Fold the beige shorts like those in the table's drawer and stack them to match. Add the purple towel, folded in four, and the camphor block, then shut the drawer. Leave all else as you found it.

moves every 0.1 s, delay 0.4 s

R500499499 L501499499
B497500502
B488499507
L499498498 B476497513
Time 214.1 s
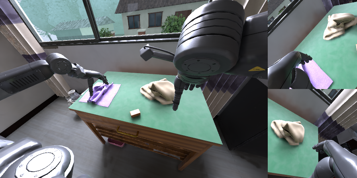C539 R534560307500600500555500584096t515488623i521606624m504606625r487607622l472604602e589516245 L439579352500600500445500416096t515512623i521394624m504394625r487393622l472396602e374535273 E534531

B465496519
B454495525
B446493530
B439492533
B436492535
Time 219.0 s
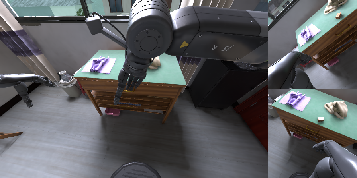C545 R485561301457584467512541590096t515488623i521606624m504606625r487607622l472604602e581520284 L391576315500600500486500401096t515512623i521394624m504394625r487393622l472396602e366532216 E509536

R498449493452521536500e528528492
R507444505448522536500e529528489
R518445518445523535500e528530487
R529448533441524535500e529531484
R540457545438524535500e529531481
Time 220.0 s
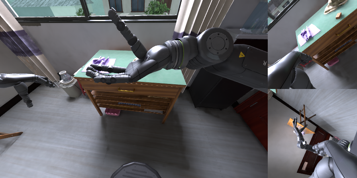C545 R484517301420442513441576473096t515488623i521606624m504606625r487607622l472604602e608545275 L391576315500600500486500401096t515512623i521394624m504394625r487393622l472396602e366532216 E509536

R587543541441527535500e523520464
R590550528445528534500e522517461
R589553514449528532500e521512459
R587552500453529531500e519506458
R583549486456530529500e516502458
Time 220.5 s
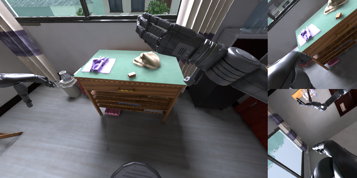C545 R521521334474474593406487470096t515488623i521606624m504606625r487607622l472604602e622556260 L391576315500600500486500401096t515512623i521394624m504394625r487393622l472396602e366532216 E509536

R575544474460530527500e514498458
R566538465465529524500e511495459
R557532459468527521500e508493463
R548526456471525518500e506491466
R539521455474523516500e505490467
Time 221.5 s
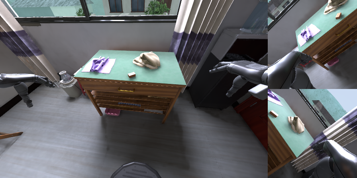C545 R592567319511593534483468593096t515488623i521606624m504606625r487607622l472604602e636557221 L391576315500600500486500401096t515512623i521394624m504394625r487393622l472396602e366532216 E509536

R507502481492507503500
R504501488495504502500
R502500494497502501500
hold
hold
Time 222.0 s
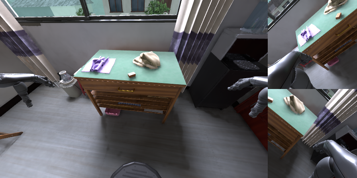C545 R601572300502600505511495599096t515488623i521606624m504606625r487607622l472604602e636553210 L391576315500600500486500401096t515512623i521394624m504394625r487393622l472396602e366532216 E509536

hold
hold
hold
R501499501
hold
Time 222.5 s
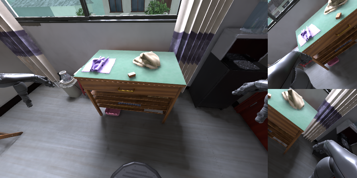C545 R602572296500600500515500599096t515488623i521606624m504606625r487607622l472604602e636552209 L391576315500600500486500401096t515512623i521394624m504394625r487393622l472396602e366532216 E509536

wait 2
L518504506504500499500t500497501i500503501m500503500r500503500l500502501
L536509512508500499500t500492501i500508501m500509500r500509500l500506503
L547513515510500499500t500488501i500511501m500512500r500512500l500508504
L546513516511500499500t500488500i500512500m500512500r500512500
L545515516511501498500t500489500i500511500m500512500r500512500l501504502
L543515516510501498500t500488500i500511500m500512500r500512500l501507503
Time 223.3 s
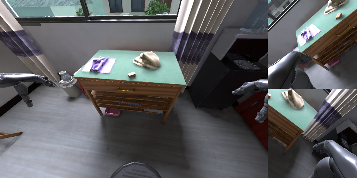C545 R602572296500600500515500599096t515488623i521606624m504606625r487607622l472604602e636552209 L392576316500600501487501401096t515512623i521395624m504394625r487394622l472396603e366532217 E509536

L542517517510500498500t500486500i500512500m500512500r500512500l501512503
L541517518511500498500t500487500i500511500m500512500r500512500l500509502
L540518518511500498500t500489500i500512500m500512500r500512500l500510500
L538519518511500498500t500498500i500502500m500501500r500506500l500509500
L537520518511500498500t501483497i500510498m500504499r500504500l500510500
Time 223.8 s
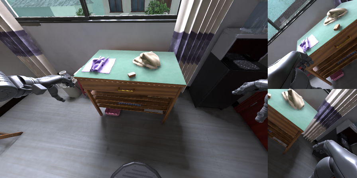C545 R602572296500600500515500599096t515488623i521606624m504606625r487607622l472604602e636552209 L415583324502598519486519403066t515494624i521413626m504413625r488413622l472405607e363538228 E509536

L536521519511500499500t500499500i500503500m500503500l500502500
L535521520510500499500t500499500i500502500m500501500l500503500
L534522520510500499500t501488497i500508499m500505499e519542533
L533522520511500498500t500502500i500499500m500501500
L532523520511500498500
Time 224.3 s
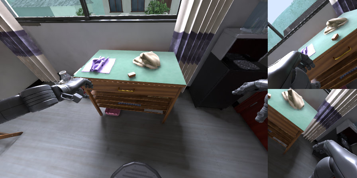C545 R602572296500600500515500599096t515488623i521606624m504606625r487607622l472604602e636552209 L435593334506593536487537408038t515479624i521426625m504424625r488427622l473423609e364556248 E509536

L530525521511500498500
L529524522511500499500
L528524522511500499500
L527524522510500499500
L527526522508500499500e530531512
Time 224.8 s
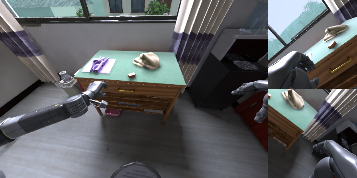C545 R602573297500600500515500599096t515488623i521606624m504606625r487607622l472604602e636552209 L452605345508585552488552416029t516474623i521431625m504429625r488428622l473426609e374578264 E509536

L526526523506500499500e530526513
L525527524e530522513
L523529525
L522530526
L520530524
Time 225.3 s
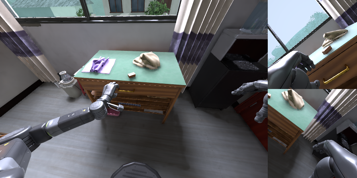C545 R602573297500600500515500599096t515488623i521606624m504606625r487607622l472604602e636552209 L466617357509575565489566426034t515478624i521429625m504429625r488428622l473426609e388597271 E509536

L513519515
L504507505
L499499500
hold
hold
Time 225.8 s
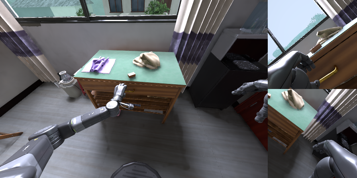C545 R602573297500600500515500599096t515488623i521606624m504606625r487607622l472604602e636552209 L478632370510573567489568427034t515478624i521429625m504429625r488428622l473426609e404607277 E509536

hold
hold
L498498499
L498497499
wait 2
L499499500
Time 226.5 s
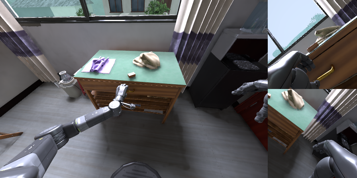C545 R602573297500600500515500599096t515488623i521606624m504606625r487607622l472604602e636552209 L479634371510573567489568427034t515478624i521429625m504429625r488428622l473426609e406608277 E509536

hold
L499500500
L500501501
L500503503
L500503504
L499504504
L500503503
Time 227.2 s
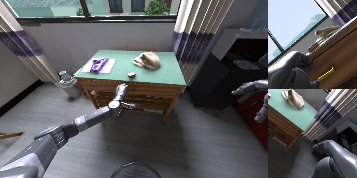C545 R602573297500600500515500599096t515488623i521606624m504606625r487607622l472604602e636552209 L479634371510573567489568427034t515478624i521429625m504429625r488428622l473426609e406608277 E509536

L500503503
L500503503
L500503504
L500504504e502499503
L499503504
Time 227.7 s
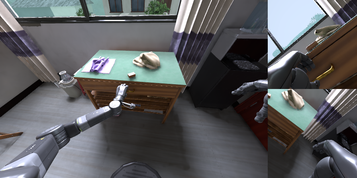C545 R602573297500600500515500599096t515488623i521606624m504606625r487607622l472604602e636552209 L479636373510573567489568427034t515478624i521429625m504429625r488428622l473426609e407609277 E509536

L500503503
L500504503
L500504503
L500504503
L500504503
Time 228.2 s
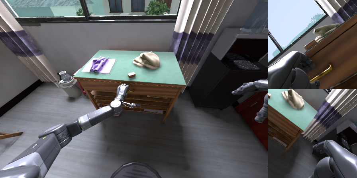C545 R602573297500600500515500599096t515488623i521606624m504606625r487607622l472604602e636552209 L480638375510573567489568428034t515478624i521429625m504429625r488428622l473426609e409609279 E509536

L500504503
L500503504
L499503504
L500503504
L500504503
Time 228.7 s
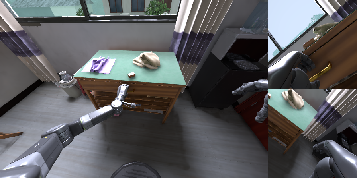C545 R602572296500600500515500599096t515488623i521606624m504606625r487607622l472604602e636552209 L480641377510573567489568427034t515478624i521429625m504429625r488428622l473426609e411609279 E509536

L500503503
L499502503
hold
hold
hold
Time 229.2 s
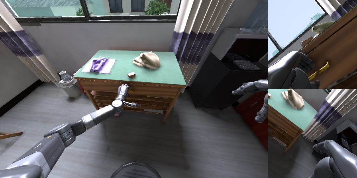C545 R602572296500600500515500599096t515488623i521606624m504606625r487607622l472604602e636552209 L480643379510573567489568427034t515478624i521429625m504429625r488428622l473426609e413610279 E509536

Lt500496500i500504500m500505500r500505500l500504500
hold
Li500504500m500505500r500505500l500504500
Lt500497500i500504500m500505500r500505500l500505500
Li500504500m500505500r500505500l500505500
Lt500497500i500504500m500505500r500505500l500505500
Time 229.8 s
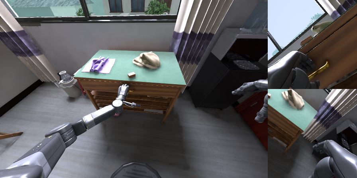C545 R602572296500600500515500599096t515488623i521606624m504606625r487607622l472604602e636552209 L480644380510573567489568427033t515477624i521429625m504430625r488429622l473427609e413610280 E509536

L500499499t500497500i500505500m500505500r500505500l500506500
Lt500497500i500505500m500505500r500505500l500505500
Lt500497500i500505500m500505500r500505500l500506500
Lt499496500i500505500m500505500r500505500l500506500
Li500505500m500501500r500505500l500506500
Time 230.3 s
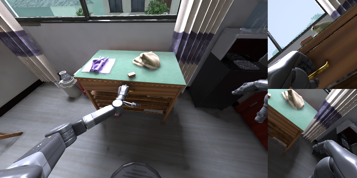C545 R602572296500600500515500599096t515488623i521606624m504606625r487607622l472604602e636552209 L480644380510573567489568427020t515472624i521436625m504438625r488437622l472434609e413610280 E509536

Lt500496500i500505500r500501500l500506500
Lt500499500i500501500m500502499r500502499
Lt502484494i499509496m500507497r501504498
Lt504468486i499517492m501511495r501506498
Lt506459477i498524488m501514493r501507497
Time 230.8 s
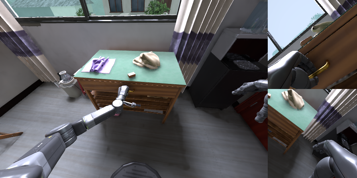C545 R602573296500600500515500599096t515488623i521606624m504606625r487607622l472604602e636552209 L480644380510573567489568428010t515468624i521443626m504443626r487444622l472443610e413610280 E509536

hold
Lt505460477i497524488m500515493r501507497l500502500
Lt505461478
hold
hold
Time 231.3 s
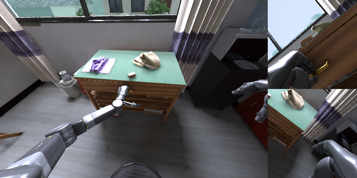C545 R602573296500600500515500599096t515488623i521606624m504606625r487607622l472604602e636552209 L480644380510573567489568427005t516464623i522445625m505445625r488444622l472447609e413610280 E509536

Lt506460477m504513493r501506497
L498498497
L498498495
L498498491
L497498488
L497498485
L496498482
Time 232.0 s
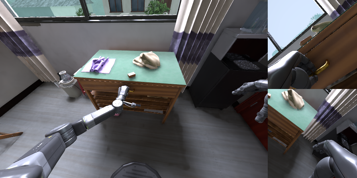C545 R602572296500600500515500599096t515488623i521606624m504606625r487607622l472604602e636552209 L480644380510573567488568428004t515464623i522445625m501445626r488444622l472449609e413610279 E509536

L496498479
L495498476
L495498474
L494498471
L494498470
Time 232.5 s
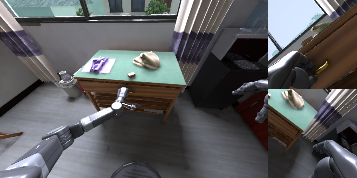C545 R602572296500600500515500599096t515488623i521606624m504606625r487607622l472604602e636552208 L480644375510573567488568428004t515464623i522444625m502445626r488444622l472449610e410611276 E509536

L494498471
L494498471
L494498471
L493498470
L493498471
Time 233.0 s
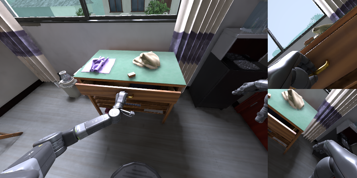C545 R602572296500600500515500599096t515488623i521606624m504606625r487607622l472604602e636552209 L478644363510573567488568428004t515464623i522444625m502445626r488444622l472449610e404613269 E509536

L493498471
L493498471
L493498471
L493498471
L493498471
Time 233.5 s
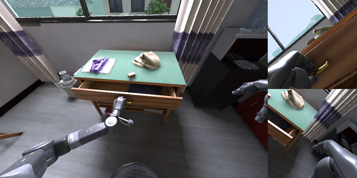C545 R602573296500600500515500599096t515488623i521606624m504606625r487607622l472604602e636552209 L476644349510573567488568428004t516464623i522444625m502445626r488444621l472449610e399614262 E509536

L493498471
L492498471
L492499471
L492499468
L491499466
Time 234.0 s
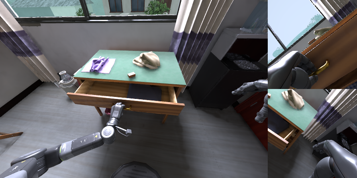C545 R602573296500600500515500599096t515488623i521606624m504606625r487607622l472604602e636552209 L474644335510573567488568428004t516464623i522444625m502445626r488444621l472449610e394614254 E509536

L492498473
L494498483
L495499492
L495499495
hold
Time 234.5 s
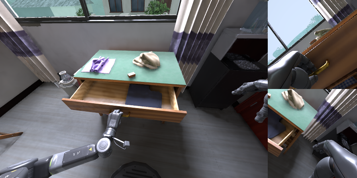C545 R602573297500600500515500599096t515488623i521606624m504606625r487607622l472604602e636552209 L472644321510573567488568428004t516464623i522444625m502445626r488444621l472449610e389613245 E509536

hold
L496498499
hold
hold
L496499498
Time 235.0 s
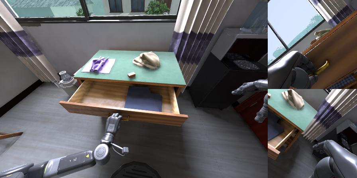C545 R601573297500600500515500599096t515488623i521606624m504606625r487607622l472604602e636552209 L471644316510573567488568428004t516464623i522444625m502445626r488444621l472449610e388613242 E509536

L496498496
L495498494
L495498493
L495498492
L495498493
L495498493
L495498493m503514493r500505498l501501499
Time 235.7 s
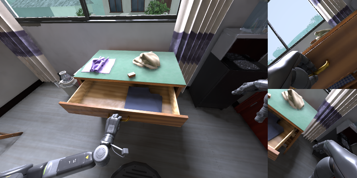C545 R601573297500600500515500599096t515488623i521606624m504606625r487607622l472604602e636552209 L471644315510573567488568428004t516464623i522444625m502445626r488444621l472449610e388613242 E509536

L495498493
L495499493
L495498493
L495498493
L495498493
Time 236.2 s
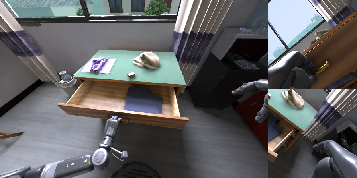C545 R601573297500600500515500599096t515488623i521606624m504606625r487607622l472604602e636552209 L471644312510573567488568428004t516464623i522444625m503445626r488444621l472449609e387612240 E509536

L495498493
L495498492
L495498492
L495498493
L495499494
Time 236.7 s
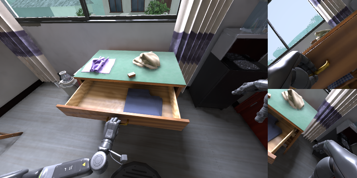C545 R601573297500600500515500599096t515488623i521606624m504606625r487607622l472604602e636552209 L470644309510573567488568428004t516464623i522444625m503445626r487444621l473450609e386612238 E509536

L495499493
L495498493
L495498493m502514492r501506497l499500500
L495498493
L496499493e497497499
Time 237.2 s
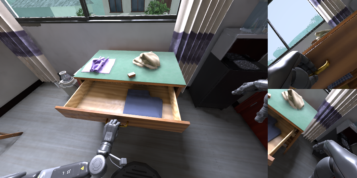C545 R601573297500600500515500599096t515488623i521606624m504606625r487607622l472604602e636552209 L470644306510573567488568428004t516464623i522444626m503445626r487444622l473450609e386611236 E509536

L496498493
L496498493m498515491l500501500
L496498493
L496498492
L496498493
